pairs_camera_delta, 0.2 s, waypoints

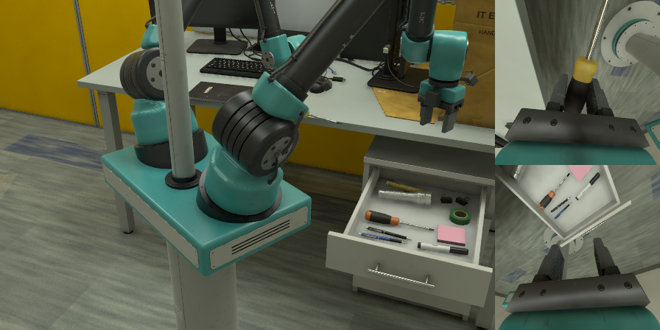R 474 -106 1376, 2 88 48, 65 35 -67, 51. L 141 -165 1683, 2 87 48, -49 43 -76, 33. Camera 990, -2 -87 -49

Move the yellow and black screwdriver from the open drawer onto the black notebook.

R: position x=-14 y=+51 z=-4 rotation rx=-0.9 ry=-3.4 rz=-2.2 grip=-35 | L: position x=-42 y=-27 z=+16 rotation rx=+0.3 ry=+0.5 rz=+0.9 grip=-33
